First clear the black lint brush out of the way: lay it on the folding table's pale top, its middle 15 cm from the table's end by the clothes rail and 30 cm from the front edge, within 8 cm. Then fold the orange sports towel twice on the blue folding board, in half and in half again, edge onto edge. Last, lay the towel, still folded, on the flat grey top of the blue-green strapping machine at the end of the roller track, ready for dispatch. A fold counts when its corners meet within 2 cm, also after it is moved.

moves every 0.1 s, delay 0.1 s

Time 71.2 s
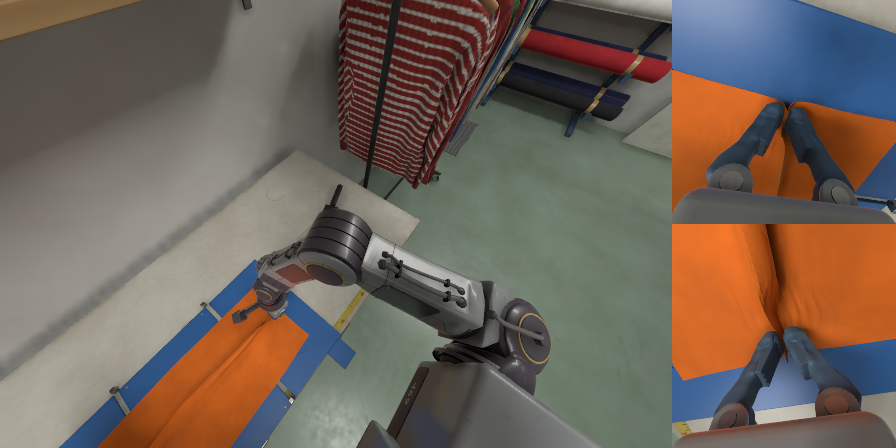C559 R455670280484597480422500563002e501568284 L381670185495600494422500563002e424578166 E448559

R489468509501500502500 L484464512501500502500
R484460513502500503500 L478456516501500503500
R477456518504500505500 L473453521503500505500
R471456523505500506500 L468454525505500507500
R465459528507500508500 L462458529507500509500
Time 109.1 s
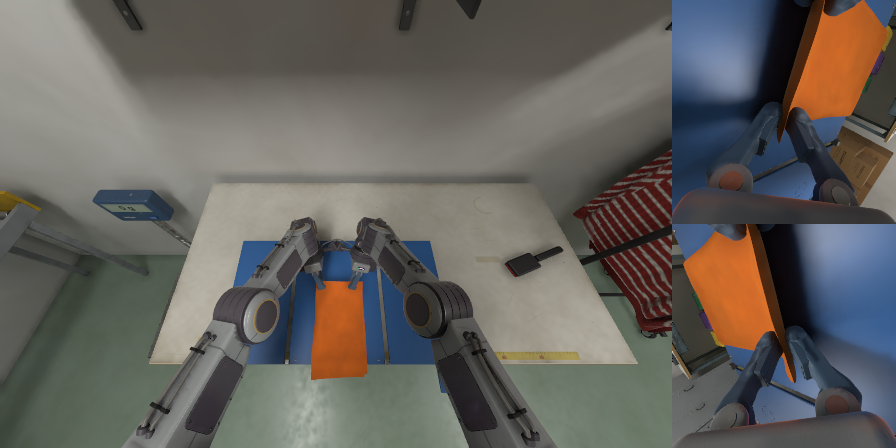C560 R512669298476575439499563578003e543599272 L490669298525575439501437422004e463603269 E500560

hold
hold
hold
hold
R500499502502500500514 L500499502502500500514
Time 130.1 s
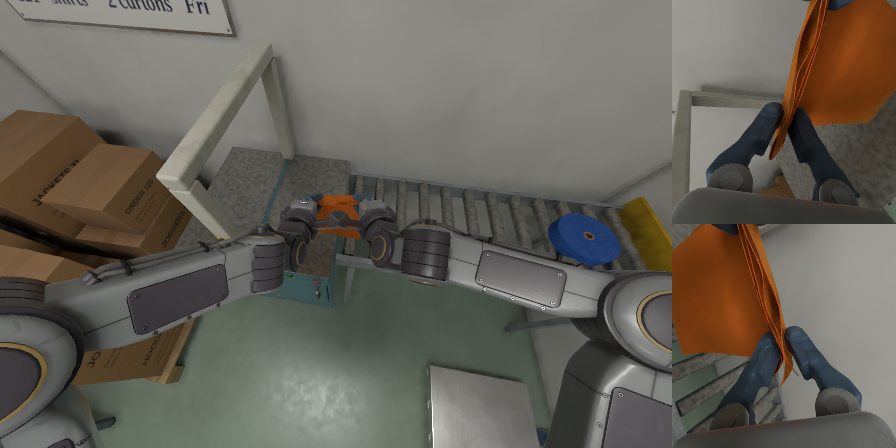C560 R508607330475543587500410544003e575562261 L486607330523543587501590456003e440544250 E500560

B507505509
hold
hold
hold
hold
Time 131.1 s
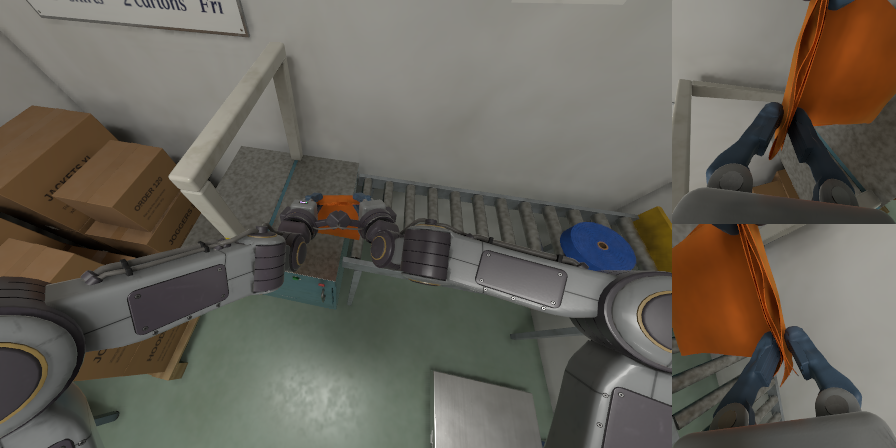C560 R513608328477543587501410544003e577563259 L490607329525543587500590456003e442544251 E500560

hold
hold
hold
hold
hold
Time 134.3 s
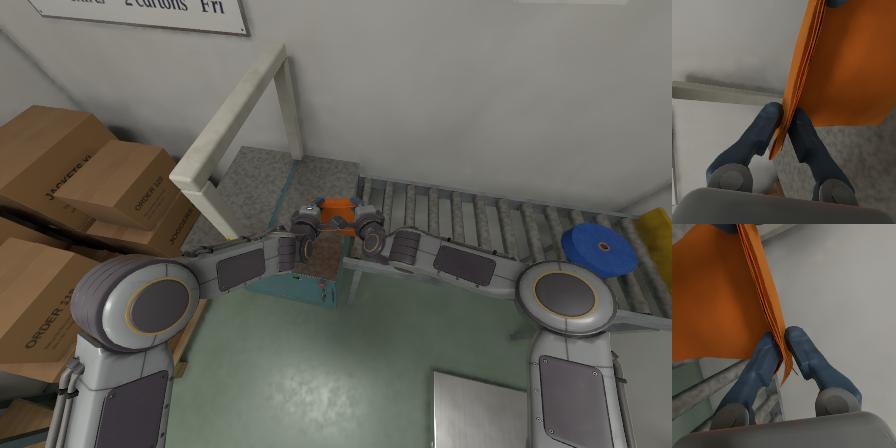C560 R509625344475536590500407537003e570572269 L486625344523536590501593463003e446558265 E500560

B529471538
B536466546
B541461553
B544458558
B547456561
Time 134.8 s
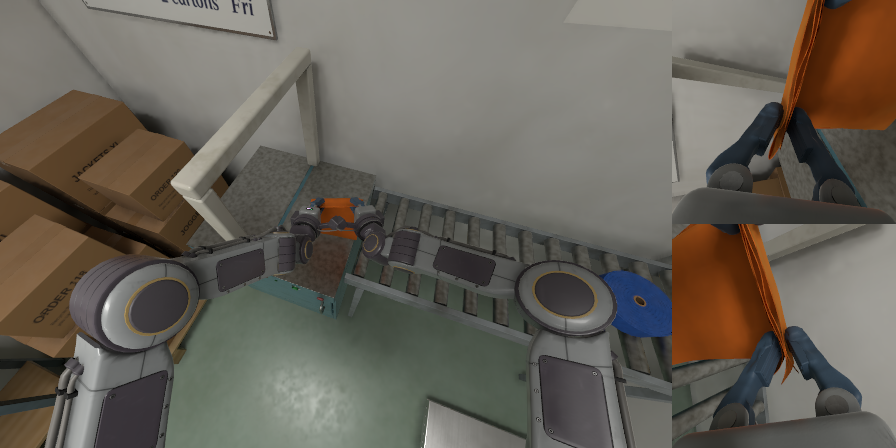C560 R510627348471536589498407537003e573575275 L487627347519536591502593463003e450560266 E500560

B548455562
B547455561
B545457558
B541461554
B536465548
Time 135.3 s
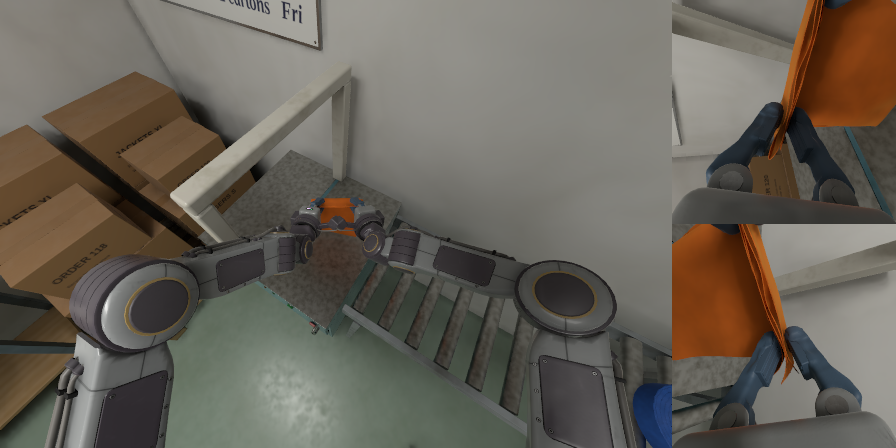C560 R513631350472536589498407537003e576579280 L491631349520536591502593463003e453564270 E500560

B531470540
B524477531
B516484521
B507492511
hold
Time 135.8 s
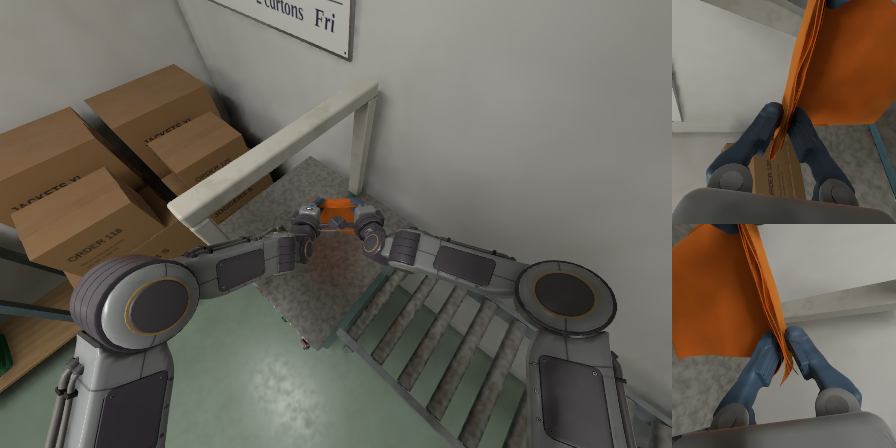C560 R511625338475536590500407537003e571573262 L488625338523536590501593463003e448558258 E500560

hold
hold
hold
hold
hold
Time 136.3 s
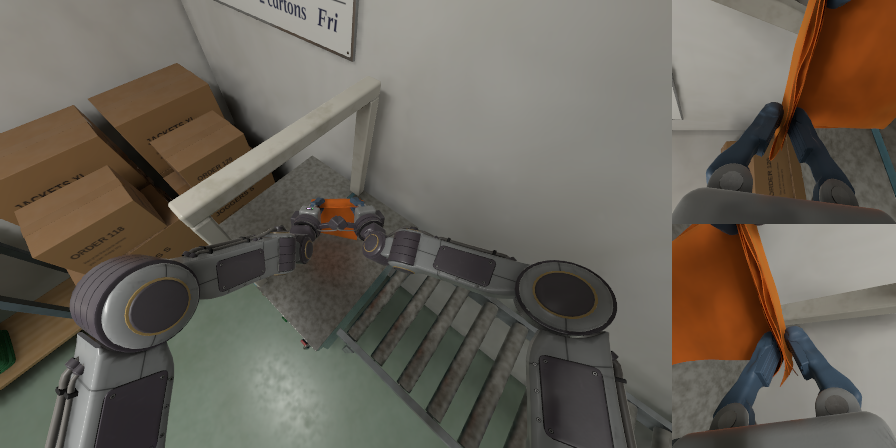C560 R512625337476536590500407537003e571572261 L489625337524536590500593463003e448558258 E500560

hold
hold
hold
hold
hold
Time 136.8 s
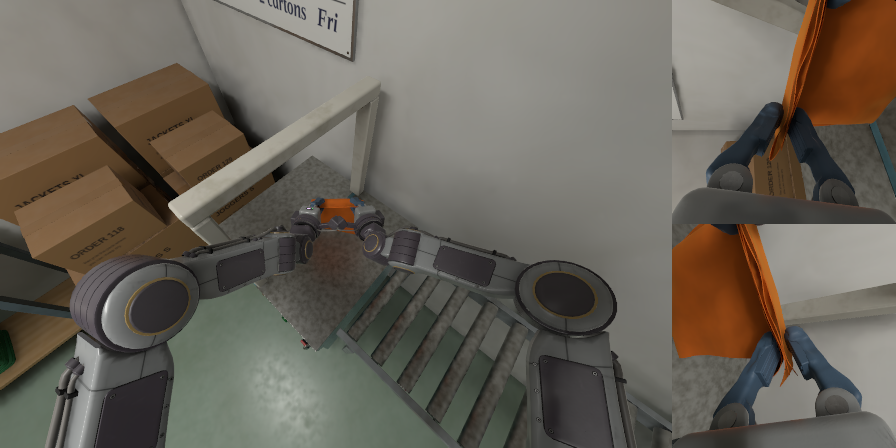C560 R512625337476536590500407537003e571573261 L489625337524536590500593463003e448558258 E500560

hold
hold
hold
hold
hold
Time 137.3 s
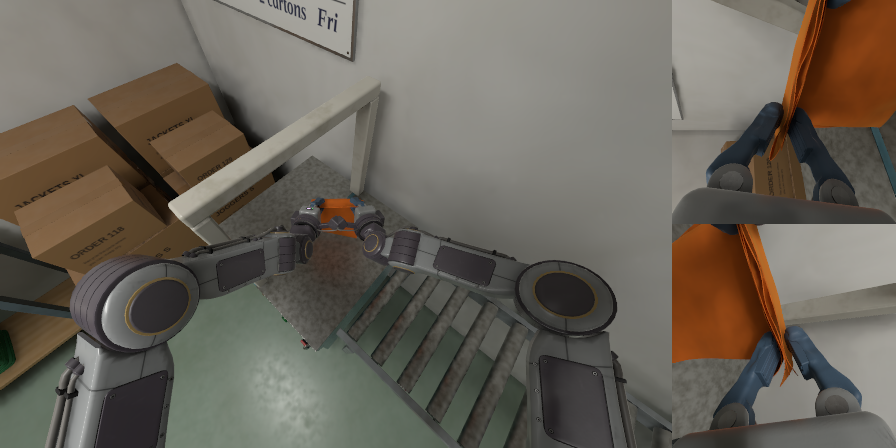C560 R512625337476536590500407537003e571573261 L489625337524536590500593463003e448558258 E500560

hold
hold
hold
hold
hold
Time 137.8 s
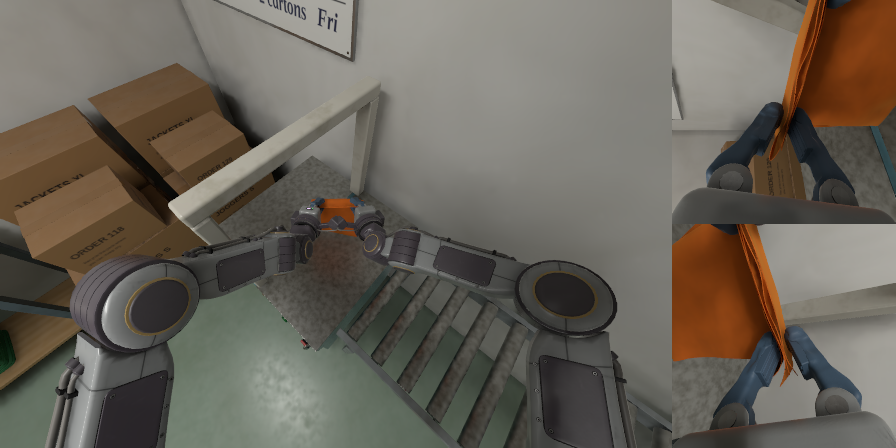C560 R512625337476536590500407537003e571573261 L489625337524536590500593463003e448558258 E500560

hold
R500502510 L500502510
R500504521501500500500 L500504521501500500500
R500506533502500500500 L500506533502500500500
R500508540503500500500 L500507540
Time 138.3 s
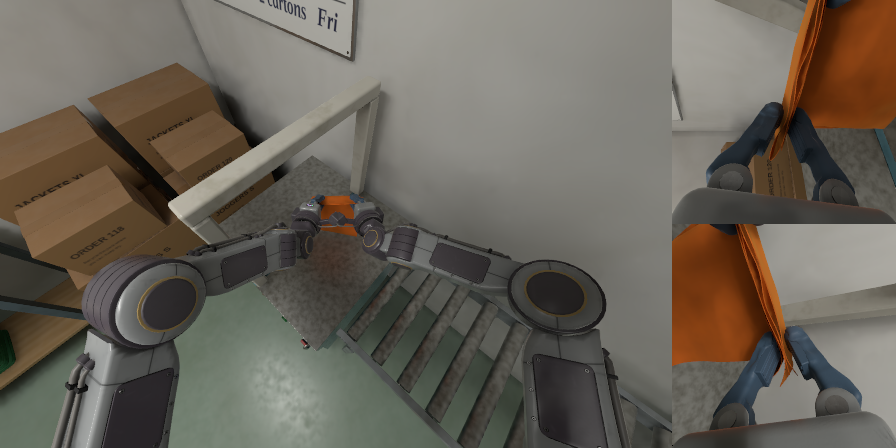C560 R512626343476535590500407537003e568574262 L489626343524535590500593464003e449562260 E500560

R500509544 L500509544503500500500
R500510545502500500500 L500510545
R500515543502500499500 L500515543
R500521537 L500521537501501500500
R500530520500501500500 L500530520500501500500
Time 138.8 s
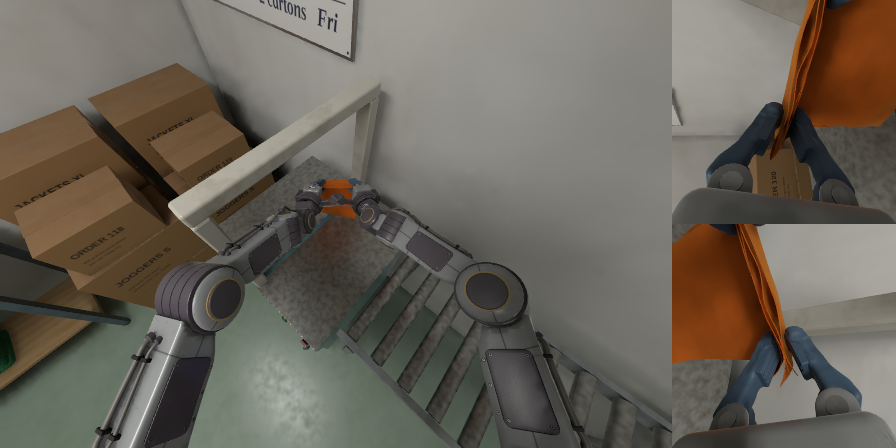C560 R512633363476533591500406534003e554587264 L489633363524533591500594466003e455582263 E500560

R500535501498501500500 L500535501498500500500
R500534481496500500500e511510499 L501533481496500500500
R500528467494500500500e526495501 L500528467494500500500e490481502
R500522459493500500500 L500522459494500500500
R500519456493500500500 L500520456493500500500
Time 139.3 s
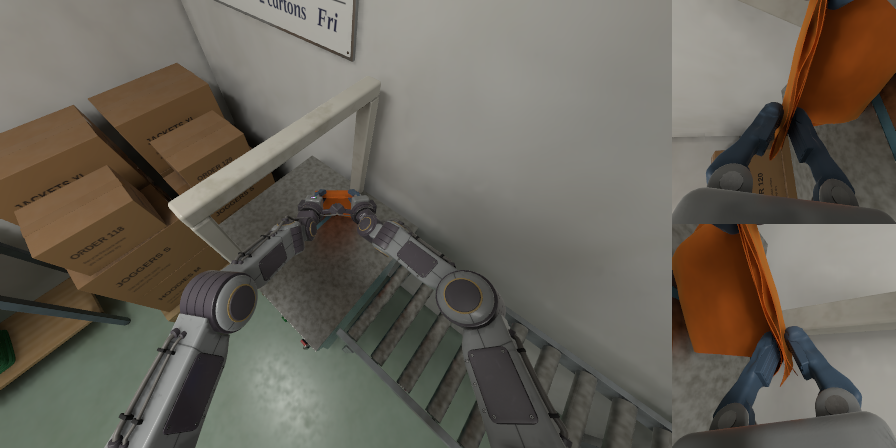C560 R512644355476538590500408539003e557591264 L489644355524538589500592461003e454584264 E500560

R500521456493499500500 L500521456494500500500
R500522457494500500500 L500522456494500500500
R500525458494500500500 L500524458494500500500e493492500
R500527459494500500500 L500526459494500500500
R500529460494500500500e510508498 L500528461494500500500
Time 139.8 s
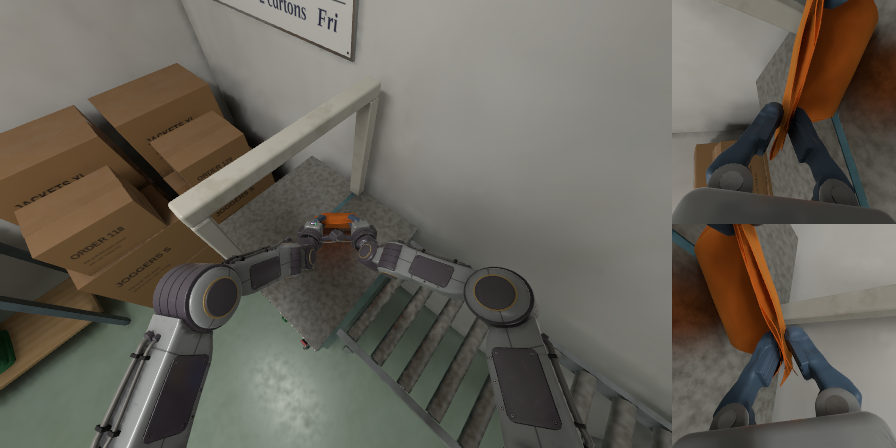C560 R511655335476546585501412548003e565589263 L489655335524546585500588452003e451578264 E500560

R500530461494500499500e508511498 L500530461494500500500
R500531462494500499500e506513498 L501531462494500500500
R500533462494499500500 L501532463493500500500
R500533463494499500500 L500533464493500500500
R500534464493500500500 L500533464494500500500
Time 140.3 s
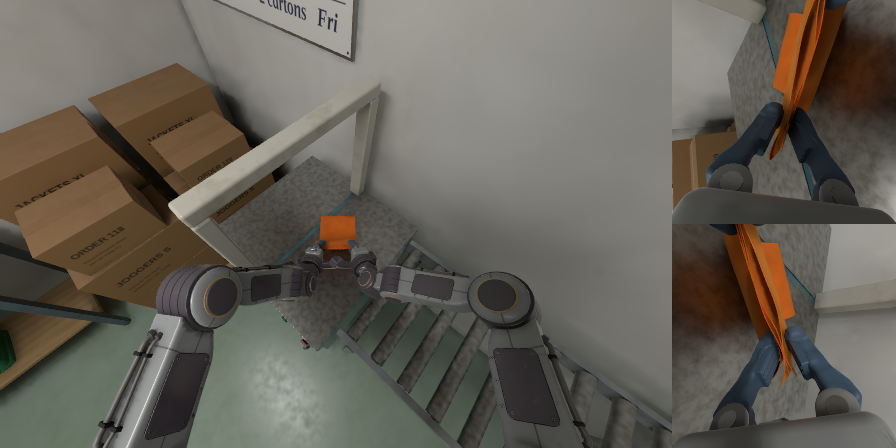C560 R512669319476553581500416555003e567593263 L489669319524554581500583445003e451582264 E500560

R500534465493500500500 L500534464494500500500
R500534466494500500500e499519497 L500534465494500500500
R500534467494500500500 L500534467494500500500
R500533469494500500500 L500533469494500500500
R500529473495500500500 L500529473495500500500
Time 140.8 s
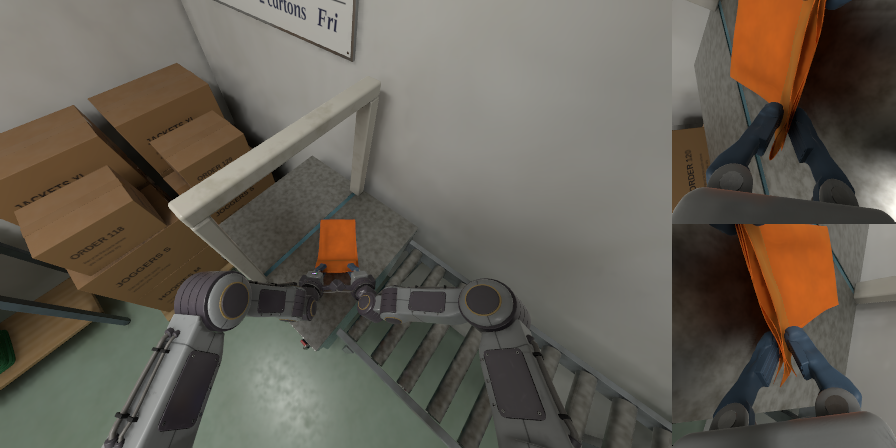C560 R511683304476560576500422562003e566601261 L489683304525560576500578438003e452590264 E500560

R499522479496500500500 L500523479496500500500e501518498
R500514487 L500514487e498511499
hold
hold
hold
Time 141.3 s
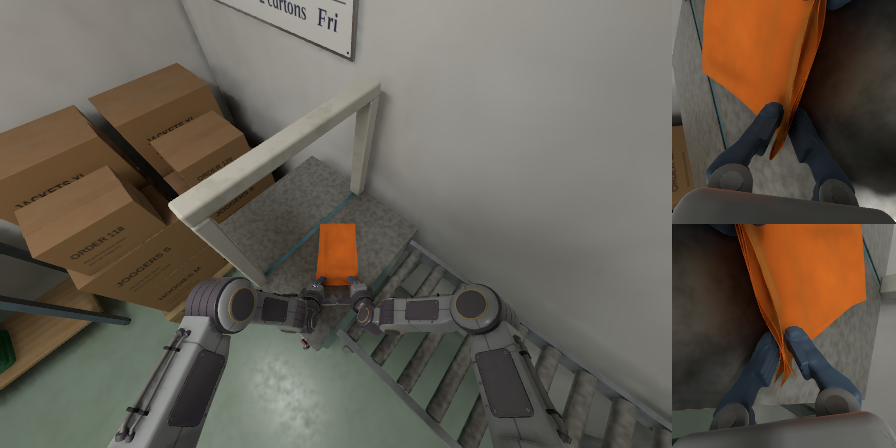C560 R511688300476562574500423564003e565604261 L489688300525562574500577436003e452595263 E500560

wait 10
R500500500500500500513 L500500500500500500513
hold
hold
hold
hold
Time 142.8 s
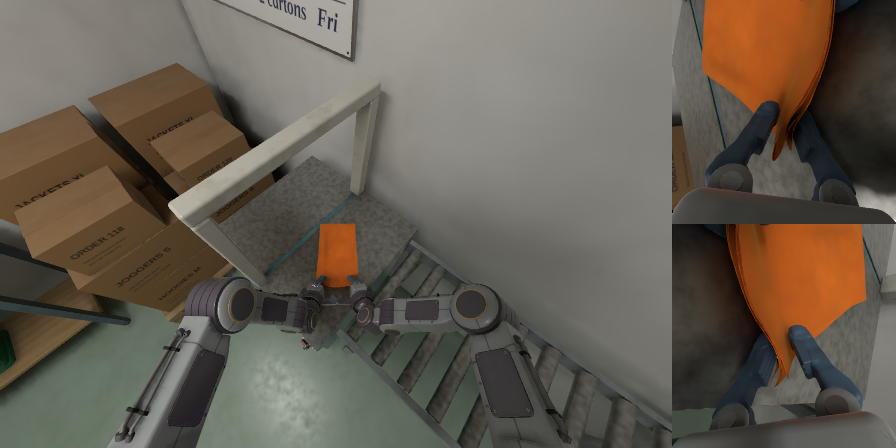C560 R511688300476562575500423564015e565604261 L489687300524562575500577436014e452594263 E500560

hold
R500501499 L500502498
R500500495 L500501494
R500500490500500500504 L500501489499500501504
R500499483 L500500482
R501498478499500500508 L500499478498500501509
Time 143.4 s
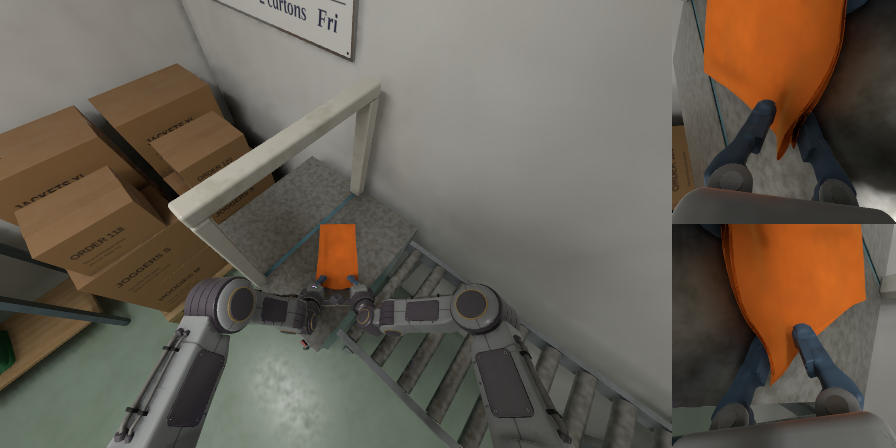C560 R511688298476562574500423564016e565604261 L489687298524562574500577436015e452594263 E500560

R500495475497500500500e508498499 L500496475497500500500
R500492472495500500510e513498498 L500493471495500500511
R500483475493500500500 L500483475493500500500
R500473483491500500511 L500471483491500500510
R500464489490500500500 L499463489490500500500
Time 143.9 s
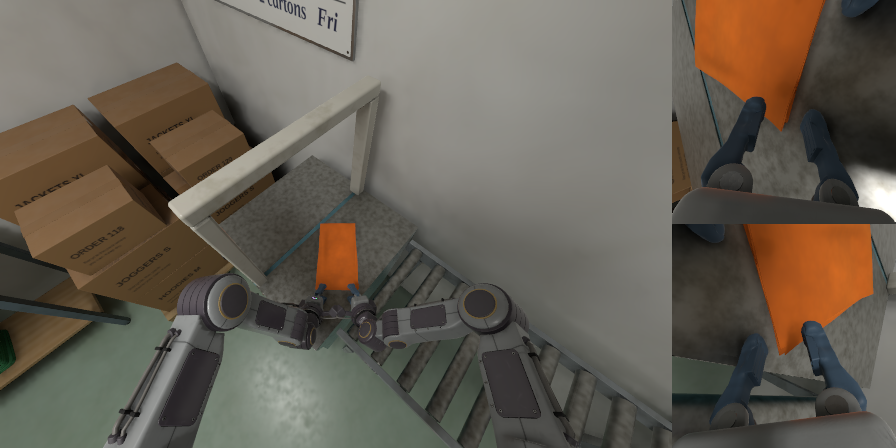C560 R512683288476567571500427569033e571602260 L489683288524567570500573431034e448589264 E500560

R502458492490500500508 L498458492490500500507
R504457496492500500500 L496458495492500500500e477465498
R506458498493500500504 L495459498493500500505e478464495
R506462500495500500500e509486499 L495463499494500500500e482468494
R506466500495500500503e506484500 L495466499495500500503
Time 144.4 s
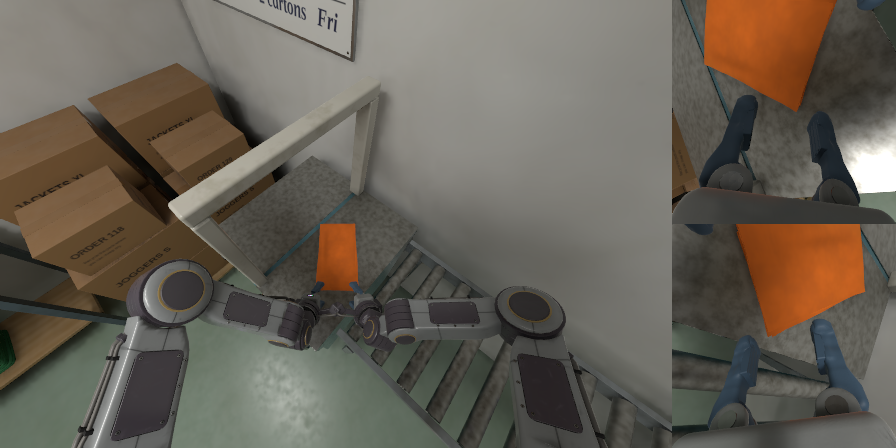C560 R512666285475575561500437577047e581597258 L487666285524575561500563423048e439574263 E500560

R505471500496501499500e501484503 L496470499496500500500
R505475500496501499500 L496474499496500500500
R503483500 L497483500
R502491500 L499491500
hold
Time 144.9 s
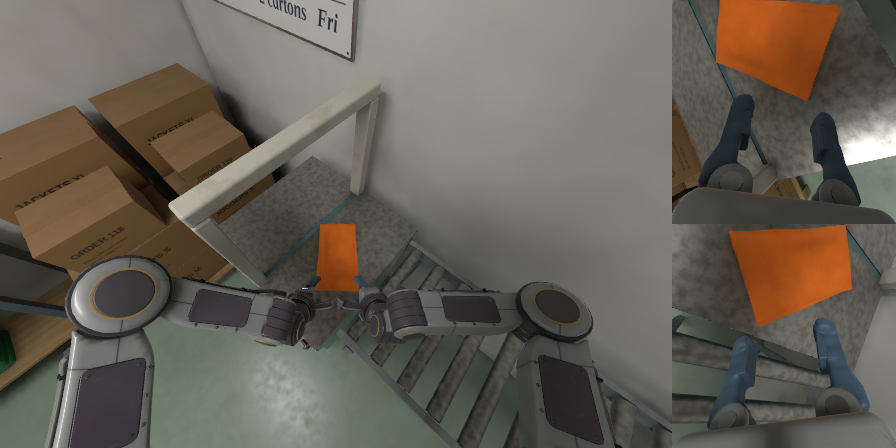C560 R514656284476578557500441581050e581591258 L486655285524578557499559419050e435566261 E500560

hold
hold
hold
hold
hold
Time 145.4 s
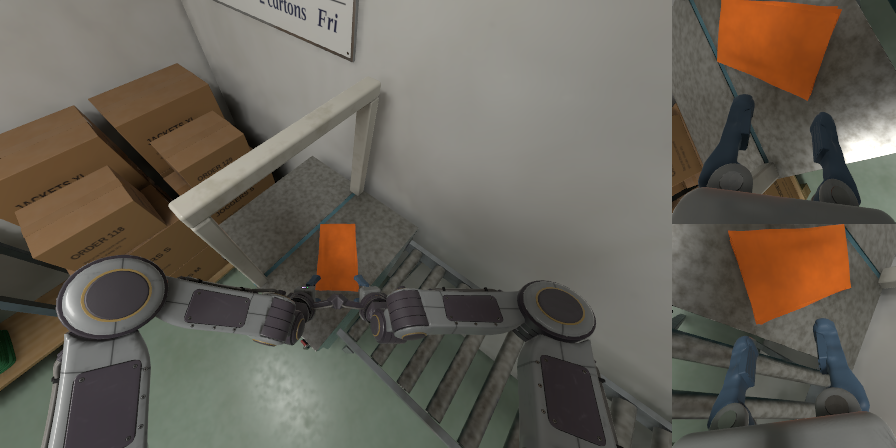C560 R514655284476578557500441581050e581591258 L486655285524579557499559419050e435565261 E500560

hold
hold
hold
hold
hold
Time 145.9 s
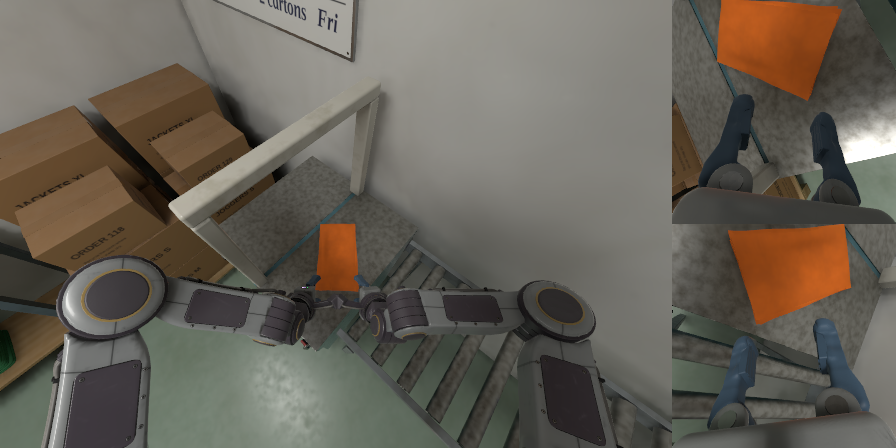C560 R514655285476578557500441581050e581591258 L486655285524579557499559419050e435565261 E500560

done
